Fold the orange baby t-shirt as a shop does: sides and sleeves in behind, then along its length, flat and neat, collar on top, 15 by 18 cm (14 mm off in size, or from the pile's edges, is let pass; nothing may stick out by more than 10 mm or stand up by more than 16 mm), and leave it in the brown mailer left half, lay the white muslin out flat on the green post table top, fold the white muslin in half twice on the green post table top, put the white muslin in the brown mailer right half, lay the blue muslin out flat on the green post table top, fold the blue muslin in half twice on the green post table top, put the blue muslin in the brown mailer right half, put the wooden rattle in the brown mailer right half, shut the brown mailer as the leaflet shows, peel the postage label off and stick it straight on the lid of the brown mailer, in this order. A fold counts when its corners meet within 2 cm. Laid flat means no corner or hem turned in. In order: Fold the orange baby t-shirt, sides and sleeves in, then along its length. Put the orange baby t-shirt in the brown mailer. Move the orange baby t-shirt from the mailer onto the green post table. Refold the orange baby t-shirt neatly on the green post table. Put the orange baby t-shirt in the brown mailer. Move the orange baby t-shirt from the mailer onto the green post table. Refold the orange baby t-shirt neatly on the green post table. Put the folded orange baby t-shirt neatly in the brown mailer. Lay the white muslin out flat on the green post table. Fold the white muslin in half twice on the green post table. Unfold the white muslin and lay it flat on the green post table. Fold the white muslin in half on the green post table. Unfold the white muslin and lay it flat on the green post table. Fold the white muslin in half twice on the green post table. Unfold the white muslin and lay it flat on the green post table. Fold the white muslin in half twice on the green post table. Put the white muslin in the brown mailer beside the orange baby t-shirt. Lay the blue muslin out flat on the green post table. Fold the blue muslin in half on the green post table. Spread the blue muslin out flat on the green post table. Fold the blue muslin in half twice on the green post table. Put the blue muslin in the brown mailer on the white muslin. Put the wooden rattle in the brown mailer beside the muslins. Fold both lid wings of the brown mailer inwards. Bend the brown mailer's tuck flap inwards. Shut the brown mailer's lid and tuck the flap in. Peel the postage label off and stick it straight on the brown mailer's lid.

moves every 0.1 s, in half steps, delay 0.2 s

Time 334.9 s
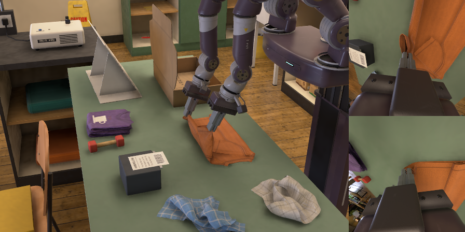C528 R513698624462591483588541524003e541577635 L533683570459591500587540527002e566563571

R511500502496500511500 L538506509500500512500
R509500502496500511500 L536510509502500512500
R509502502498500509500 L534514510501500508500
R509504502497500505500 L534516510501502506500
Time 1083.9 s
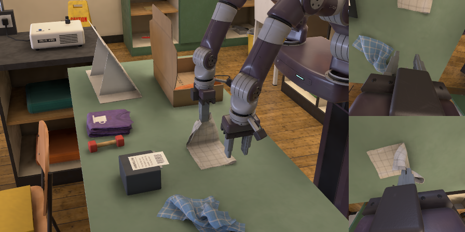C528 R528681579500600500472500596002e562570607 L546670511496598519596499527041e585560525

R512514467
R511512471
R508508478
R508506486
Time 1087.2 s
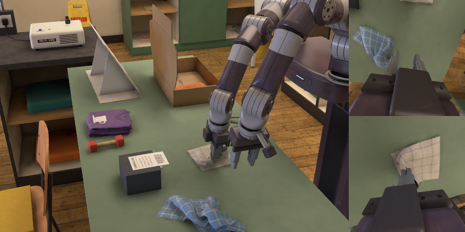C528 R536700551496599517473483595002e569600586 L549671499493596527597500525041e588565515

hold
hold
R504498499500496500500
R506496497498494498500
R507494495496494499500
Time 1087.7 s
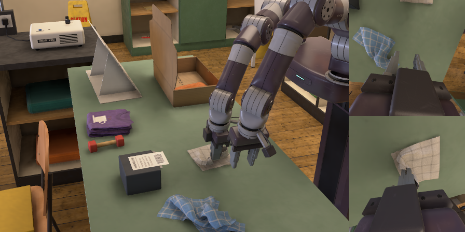C528 R536700550496599517472483595002e569601586 L549671499493596527597500525041e588565515

R507496495498496498500 L503498504
R507496495498494498500
R505496495496494499500
R506496497496494499500
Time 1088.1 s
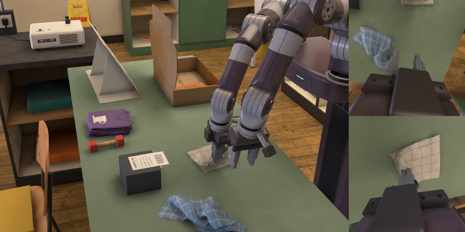C528 R537700549496599515468485594002e570600586 L549671499493596527597500525041e588565515

R507496497498494498510
hold
R502498500500500500526
hold
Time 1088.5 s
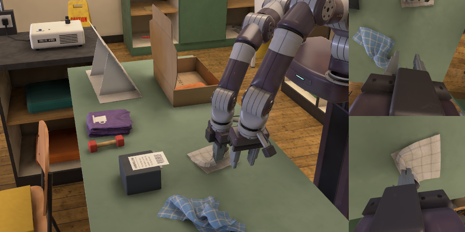C528 R538699547497599512464487592012e570599586 L549671499493596527597500525041e588565515

R502498502498500500514
hold
R503496504
R501486504498500498500
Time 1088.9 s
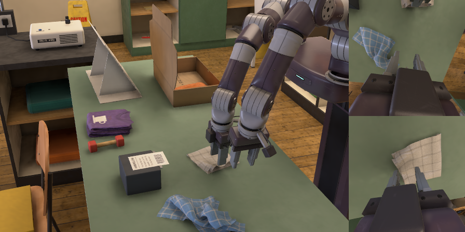C528 R538699547496599512464488592044e570599586 L549671499493596527597500525041e588565515

R501476506496500499500
R503466507494500499500
R504460509493500497507
R505456515493502497500
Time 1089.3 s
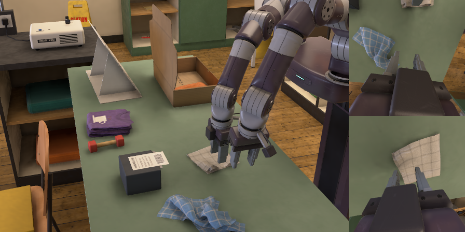C528 R538696548497600509464490593044e570593587 L549671499493596527597500525041e588565515

R504454524491504498507
R506458529493504497500
R506462529495504497503
R504470524496502499500
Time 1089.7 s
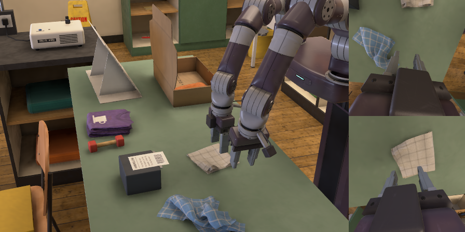C528 R539686551499600503465497594057e570581592 L549671499493596527597500525041e588565515

R503478518498502498500
R504486511
hold
R500498502500500500500
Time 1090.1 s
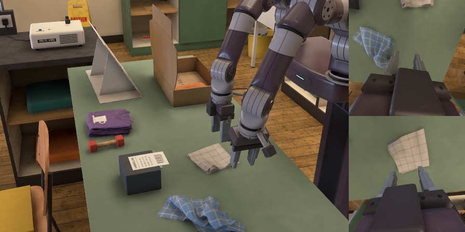C528 R539681556500600500467500594060e570574595 L549671499493596527597500525041e588565515

R500500502
hold
R504500501500494500500
R504500501500486500500
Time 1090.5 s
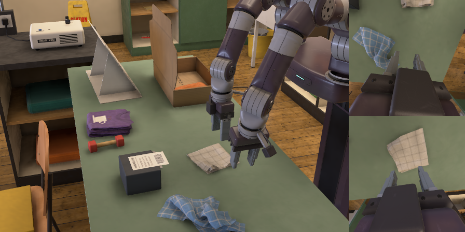C528 R539681556500600500467500594060e570575595 L549671499493596527597500525041e588565515

R506502501498480502500
R508504500498476502500
R509504502500472502500
R509504502501470504500
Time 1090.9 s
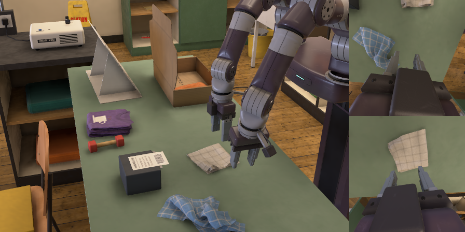C528 R540681555499600500456500590060e571575594 L549671499493596527597500525041e588565515

R510504500501470504500
R510504500500468502500
R510504500500468502500
R510504500501468504500
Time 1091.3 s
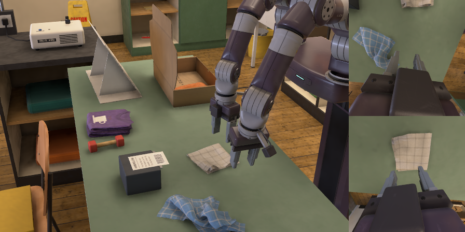C528 R542683555497600500437498577060e572575594 L549671499493596527597500525041e588565515

R510504500501468504500
R511506502500470502500
R508506500500470502500
R508504500500468502500
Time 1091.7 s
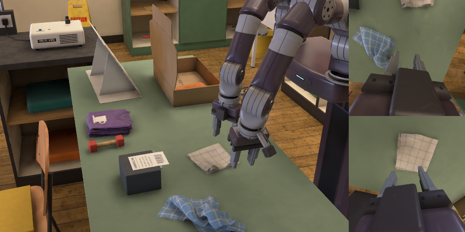C528 R544684555494600500420496559060e574575593 L549671499493596527597500525041e588565515

R508506500500468502500
R508506499499470504500
R508506499499470504500
R508506500501468504500
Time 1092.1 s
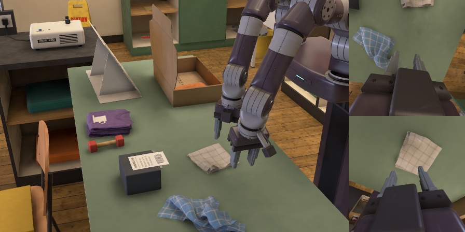C528 R546686554493600499408494538060e575575592 L549671499493596527597500525041e588565515

R506508501501468504500
R506508499501470504500
R507508497501470506500
R507506497501468506500
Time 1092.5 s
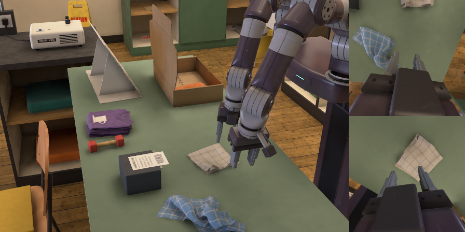C528 R547688553490599497401491514060e576576591 L549671499493596527597500525041e588565515

R506506499499468506500
R506508499499470506500
R506510497501470506500
R506512497501470506503
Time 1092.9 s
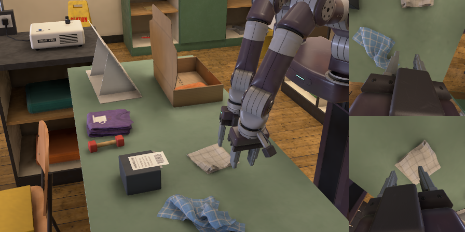C528 R548690552486599495401486490060e577577590 L549671499493596527597500525041e588565515

R506514497499468506500
R504514499501468506500
R502516502501470506500
R502520502499472504500
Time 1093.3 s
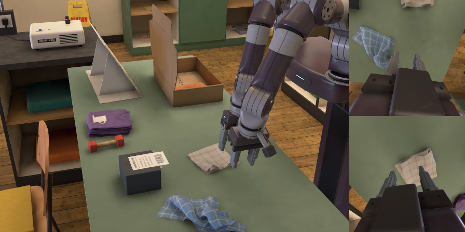C528 R549693551484598492408482466063e578579589 L549671499493596527597500525041e588565515

R502528502498482502500
R502532502500492502500
R502532502
R500526502500500500495
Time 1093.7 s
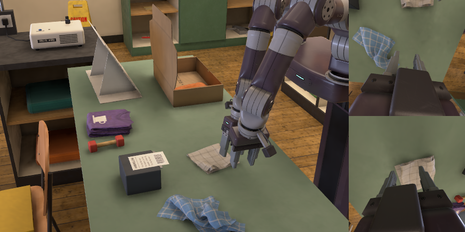C528 R549699551482598490415480451063e577584588 L549671499493596527597500525041e588565515

R503514504
R505504505498502500490
R505498503
R505498505500500500496
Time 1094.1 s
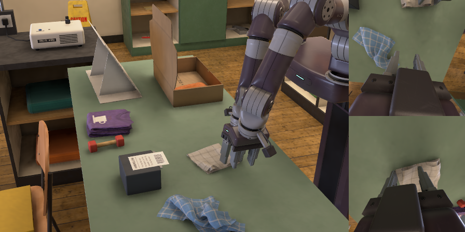C528 R550704551482598490415480450052e577588588 L549671499493596527597500525041e588565515

R507500507
hold
hold
R503498504
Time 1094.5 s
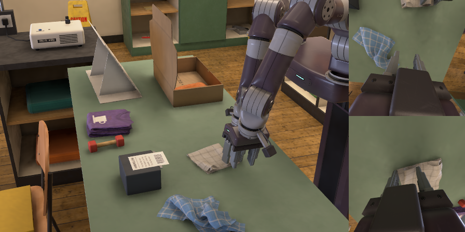C528 R551704552482598490415480451049e578587588 L549671499493596527597500525041e588565515

hold
hold
R502498502500500500494
R505498503500500500489
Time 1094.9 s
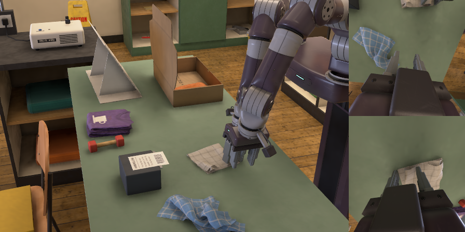C528 R551704552482598490415480451049e578587588 L549671499493596527597500525041e588565515

R507498505
R507498505
hold
R505500503
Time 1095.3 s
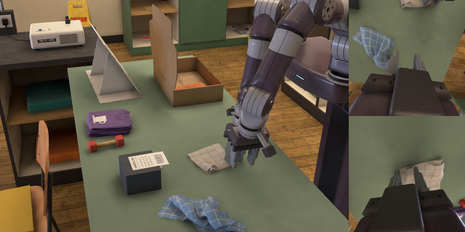C528 R552704552483598490415480451038e578587588 L549671499493596527597500525041e588565515

hold
R502496502498500502497
R502488502
R503478504500500500500
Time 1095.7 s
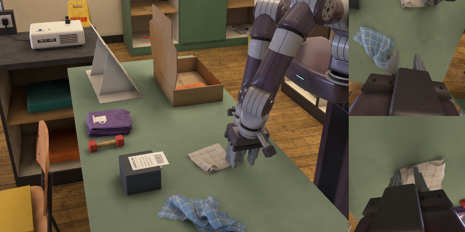C528 R552704552482598490415479451034e579587588 L549671499493596527597500525041e588565515

R501464504
R500458502
R498468502500506498500
R497482505499512496505
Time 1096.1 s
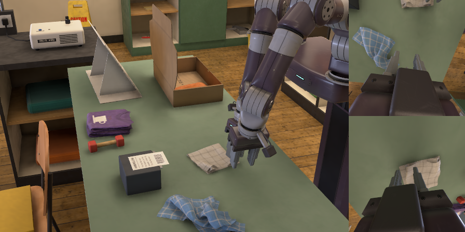C528 R552697552482598489415479451035e579581589 L549671499493596527597500525041e588565515

R493486505499520496500
R491484508501524496504
R489480508501528496500
R487478508499532494504
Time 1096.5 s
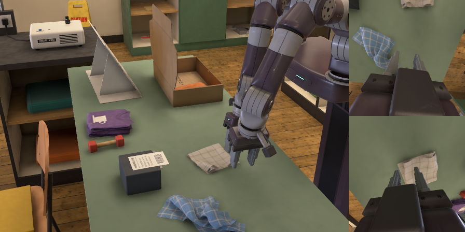C528 R550694553484598492409482463044e578578590 L549671499493596527597500525041e588565515

R487476508499532494500
R489478508501530494504
R487478507499532494500
R487478507499532494504
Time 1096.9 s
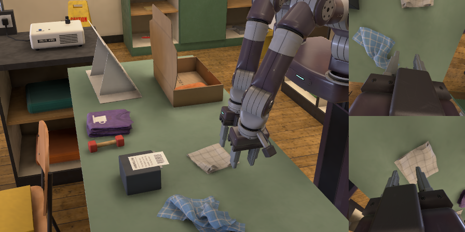C528 R548689555487599495402486486052e577575592 L549671499493596527597500525041e588565515

R489478506501532494500
R491480506501532494504
R491484506499532494500
R491486506499532494503
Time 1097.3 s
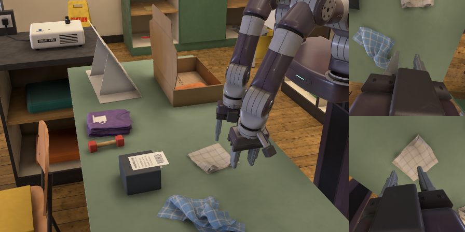C528 R545685555491600498401491511060e575574593 L549671499493596527597500525041e588565515

R491486506499532494500
R491488506499532496504
R491490506500532498500
R493490505500532498503
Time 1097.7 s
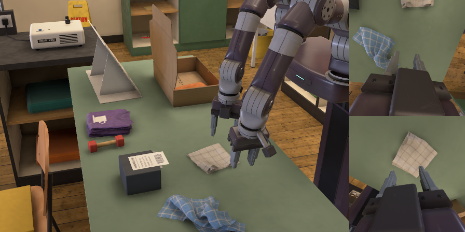C528 R542682556494600499407495536067e573573595 L549671499493596527597500525041e588565515

R495492505500532498500
R495492505500532498503
R493492503500532498500
R493492503499532496503
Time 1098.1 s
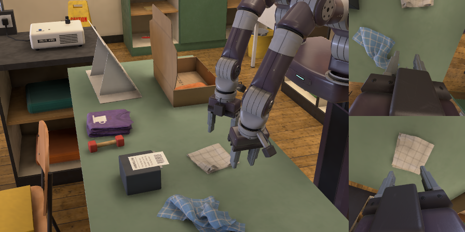C528 R541681557496600500419497558073e572572595 L549671499493596527597500525041e588565515

R495492505499530496500
R495492505500530498503
R495492505500530498500
R494494503500526498500
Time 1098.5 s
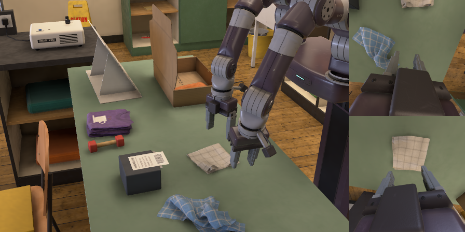C528 R539679557498600500435499576079e570572596 L549671499493596527597500525041e588565515

R496494503500520498500
R499496504500516498500
hold
R500498502500502500500
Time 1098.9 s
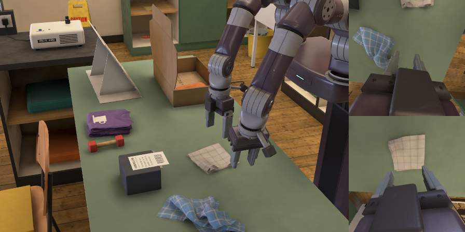C528 R538678558500600500449500586079e569573597 L549671499493596527597500525041e588565515

hold
hold
R502500500500494500500
R500502498500486500493
R499502494500480500500
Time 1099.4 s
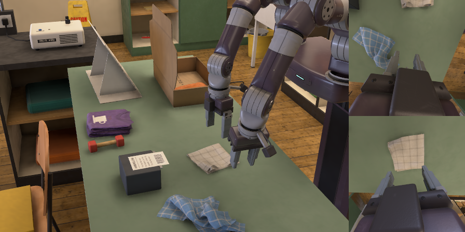C528 R538678557500600500449500586079e569573596 L549671499493596527597500525041e588565515

R499504492498474500493
R498506490498470500500
R498506490500468500494
R498504488500468500500
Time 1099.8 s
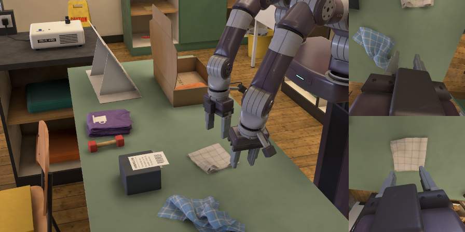C528 R537680556500600500435500576065e569575595 L549671499493596527597500525041e588565515

R500506490500468500493
R498506488498468500500
R498506488498466500493
R498506488500466500500
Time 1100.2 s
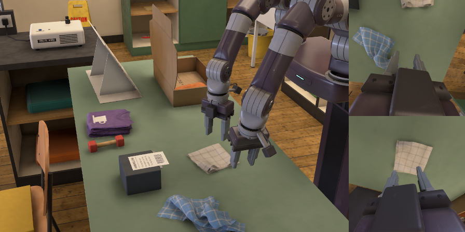C528 R536681553500600501418500558052e568578593 L549671499493596527597500525041e588565515

R498508490500468500494
R498506490498468500500
R498508490498468500493
R496508489498468500500
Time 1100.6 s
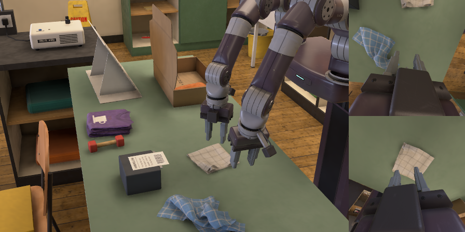C528 R536683550501600501406500535039e568582592 L549671499493596527597500525041e588565515

R496510491500468500495
R496510491500468500500
R494510489500466500495
R494512489500466500500
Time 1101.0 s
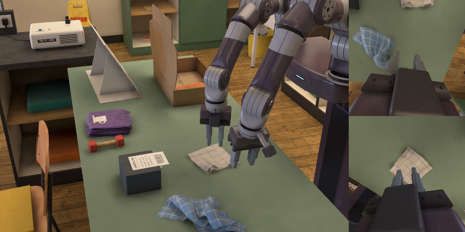C528 R534686547501600501400501510027e567587590 L549671499493596527597500525041e588565515

R492514489498468498495
R490514488498468498500
R490516488500468500496
R492518489500468500500
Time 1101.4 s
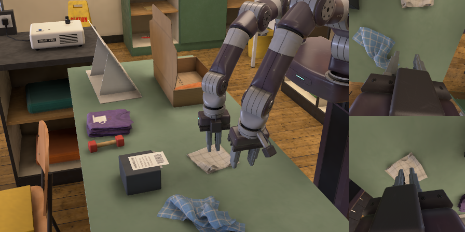C528 R532689544502600500401502484017e566593589 L549671499493596527597500525041e588565515

R495522493500468498496
R495524495498468498500
R498528498498470500500
R502536502500482500500
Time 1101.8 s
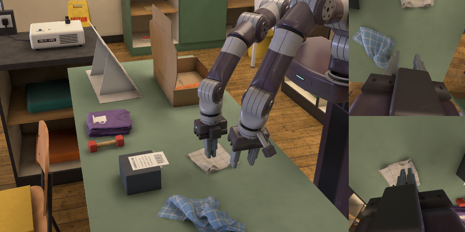C528 R530694541503600502409503460007e565602588 L549671499493596527597500525041e588565515

R505540505
R505534505
R507526505
R505512503
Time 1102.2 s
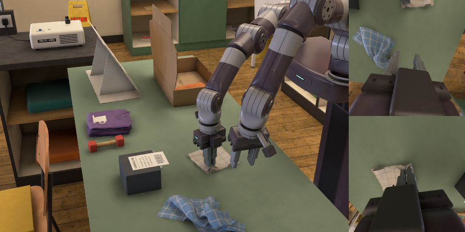C528 R531702541503600502414504450007e565611588 L549671499493596527597500525041e588565515

R503502504
hold
hold
hold
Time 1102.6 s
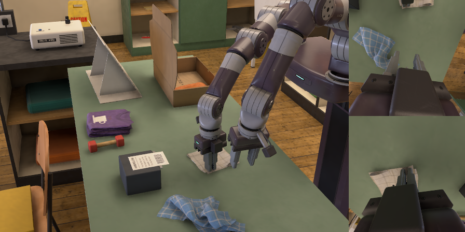C528 R531705541503600502414503450007e566612588 L549671499493596527597500525041e588565515

R501500504
R499502504
hold
R501502504
R503504504
